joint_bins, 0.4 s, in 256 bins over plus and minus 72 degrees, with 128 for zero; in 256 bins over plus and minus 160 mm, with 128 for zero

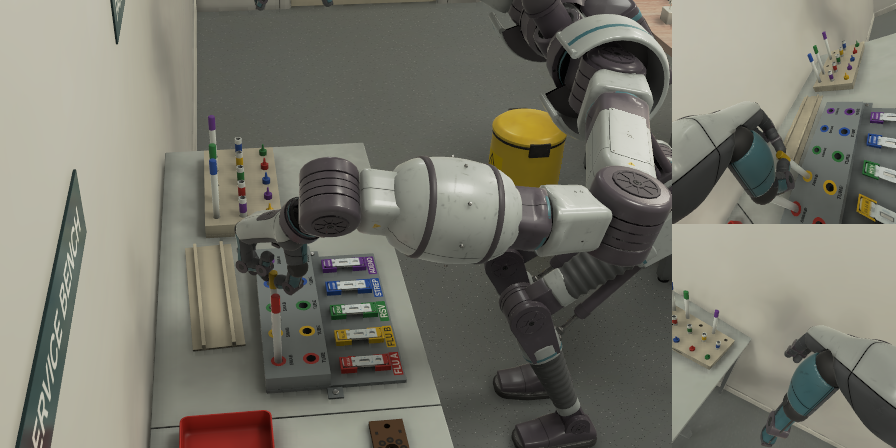R joints 143 52 -73 121 80 -97 66, 659 -160 283, 0 0 -100, 100 0 0, 119, tips 21 -14 152, 30 130 154, 6 130 155. L joints 133 76 -86 75 116 -73 -44, 756 614 133, 3 -3 -100, -75 66 -5, 2, tips 25 -40 133, 27 -70 135, 9 -54 84. Torso joints 283. Camera 792 1739 1014, -10 -82 -57, -99 11 1

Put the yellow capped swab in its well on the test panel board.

128 128 128 128 128 128 128 255 128 128 128 128 128 128 128 128 128 128 128 128 128 128 128 128 10 128 132 129 128 124 129 128 128 127 128
